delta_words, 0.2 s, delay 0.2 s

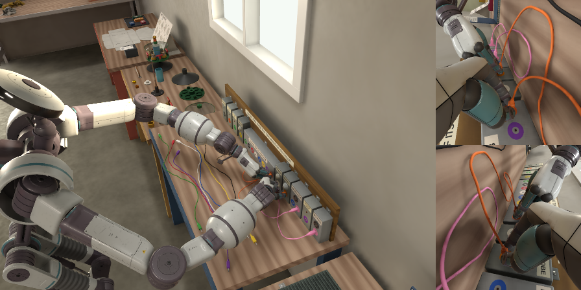R 206 1141 1114, 72 64 27, -33 -3 94, 0, tips 22 45 153, 25 71 155, 9 56 79. L 159 1142 1244, 75 62 23, -32 3 95, 0, tips 21 -47 152, 25 -73 156, 9 -56 79. Base. Camera 1194, -4 61 79, 100 7 0

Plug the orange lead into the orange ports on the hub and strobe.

R right 5 down 3 away 1 tipaway 0t504533486i505467484m500500499 L right 4 down 3 away 3 tipaway 0t504472488i506535484m500501501 B501500500
